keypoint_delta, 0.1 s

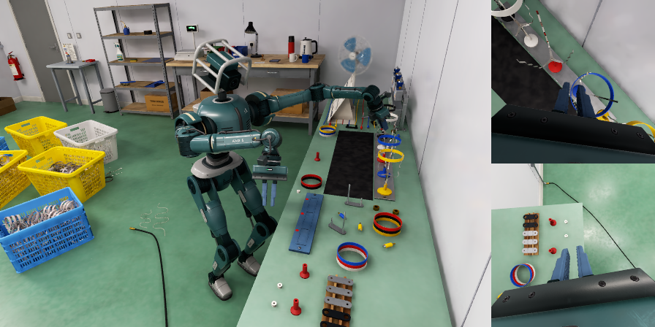R 40 613 867, -10 87 -49, -99 -2 16, 15. L 649 633 1492, 47 87 15, 27 2 -96, 15. Base. Camera 887, -3 47 88, 100 6 0

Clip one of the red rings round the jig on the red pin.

R500500500500500500500500500 L501478499499500500499500500 B500500500
